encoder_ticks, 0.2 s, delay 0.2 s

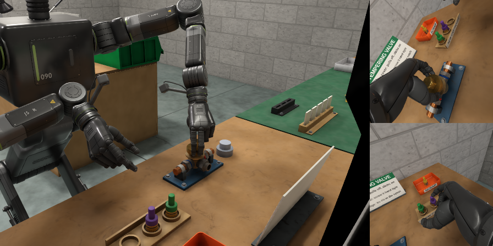R joints 62 33 -75 124 8 -92 141, 498 -49 161, 54 54 -64, 71 -71 0, 45, tips 15 6 124, 15 88 126, 6 44 74, -10 41 66, -21 39 60. L joints 119 47 -141 108 82 -20 24, 490 201 92, 1 0 -100, -76 65 -1, 46, tips 15 -14 124, 24 -74 125, 6 -75 126, -10 -43 56, -22 -42 51. Torso joints 287. Base. Camera 1042 -486 563, -60 69 -40, 75 66 2
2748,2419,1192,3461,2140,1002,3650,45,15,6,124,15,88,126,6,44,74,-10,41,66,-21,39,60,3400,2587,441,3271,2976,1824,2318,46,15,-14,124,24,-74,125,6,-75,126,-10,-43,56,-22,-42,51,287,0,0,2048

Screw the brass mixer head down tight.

2749,2419,1193,3461,2142,1002,3650,45,15,6,124,16,87,125,7,43,74,-10,41,66,-22,39,59,3225,2656,687,3170,3335,1655,1688,31,17,-42,118,22,-61,123,6,-61,122,-10,-43,56,-21,-41,51,287,0,0,2048
